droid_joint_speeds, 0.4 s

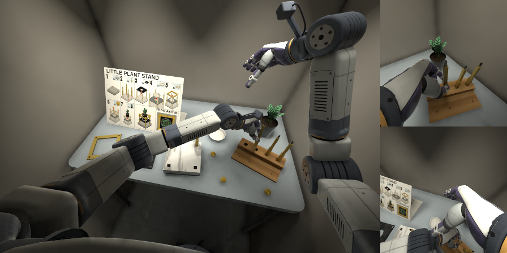R joints 57 12 -16 100 41 -101 46, 621 -82 1211, 0 53 -85, 100 0 0, 96, tips 15 -12 123, 21 106 124, 4 106 125, -13 107 122, -28 104 102. L joints 53 4 -65 73 50 -45 49, 581 -191 953, -22 -58 -79, -94 35 0, 2, tips 15 -34 124, 16 -58 125, 7 -44 66, -10 -40 59, -20 -38 56. Torso joints 770. Base. Camera 128 14 1479, 65 13 -75, 19 -98 0

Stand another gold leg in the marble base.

[0.00, 0.00, 0.01, 0.00, 0.00, 0.00, -0.01, 0.00, 0.000, 0.000, 0.000, 0.000, 0.000, 0.000, 0.000, 0.000, 0.000, 0.000, 0.000, 0.000, 0.000, 0.000, 0.000, -0.33, 0.58, 0.16, 1.04, -0.53, -0.38, 0.70, 1.00, 0.000, 0.000, 0.000, 0.000, 0.000, 0.000, 0.000, 0.000, 0.000, 0.000, 0.000, 0.000, 0.000, 0.000, 0.000, 0.000, 0.000, 0.000, 0.000]
